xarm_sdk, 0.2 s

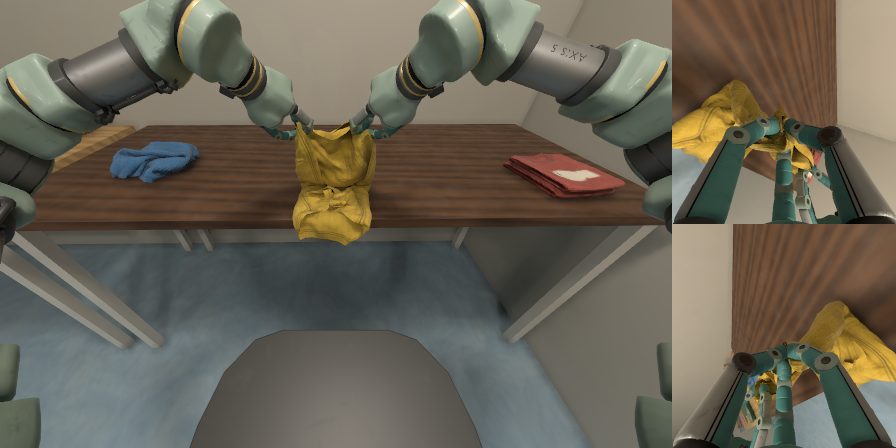R 609 -62 978, 67 35 -65, -73 14 -67, 1, tips 0 -3 146, 6 6 148, -12 7 144. L 609 78 977, 68 -34 -66, 73 15 67, 4, tips 0 8 147, 9 -6 147, -9 -6 146. Base. Head 0 40. Camera 110 0 1131, 76 0 -65, 0 -100 0
right.set_servo_cartesian([609.5, -62.0, 977.5, -134.1, 20.2, -81.3])
right.set_gripper_position(4)
right.move_thumb(0.0, -2.7, 146.2)
right.move_index(6.3, 6.1, 147.8)
right.move_middle(-11.6, 7.1, 144.4)
left.set_servo_cartesian([609.4, 78.1, 976.6, 134.3, 20.2, 82.1])
left.set_gripper_position(22)
left.move_thumb(0.0, 7.9, 146.8)
left.move_index(8.6, -6.2, 146.7)
left.move_middle(-9.5, -5.6, 146.2)
base.move(0.0, 0.0, 0.0)
head.move(0.0, 40.1)

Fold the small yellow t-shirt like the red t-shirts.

right.set_servo_cartesian([640.1, -61.1, 978.5, -131.6, 19.8, -80.9])
right.set_gripper_position(263)
right.move_thumb(0.0, 28.1, 121.8)
right.move_index(-31.9, -18.1, 107.2)
right.move_middle(22.1, -12.8, 114.6)
left.set_servo_cartesian([640.0, 79.3, 978.6, 131.8, 19.9, 81.7])
left.set_gripper_position(256)
left.move_thumb(0.0, -24.8, 122.3)
left.move_index(-27.5, 16.0, 110.4)
left.move_middle(27.5, 16.2, 110.8)
